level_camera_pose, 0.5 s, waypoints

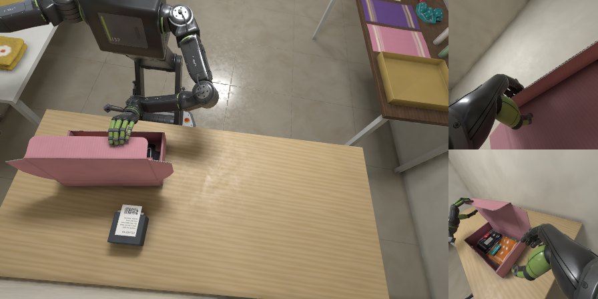R -723 817 446, 71 65 26, 34 1 -94, 55, tips 15 12 124, 21 82 125, 4 82 125, -12 83 122, -28 85 109. L -294 794 375, -2 17 -99, 0 99 17, 44, tips 15 -18 124, 21 -76 125, 4 -76 126, -13 -76 122, -27 -79 109. Base. Camera 1082, 9 90 42, 100 -10 0
R319704362571565526534501406055t500500500i500500500m500500500r500500500l500500500 L426698344498517401500599517044t500500500i500500500m500500500r500500500l500500500 B500500500

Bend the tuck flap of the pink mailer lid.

R320704359571566524532501405044t500506500i500495500m500495500r500495500l500494500 L427695347498523403501597523031t501489499i500507499m500505499r500502499l499507500
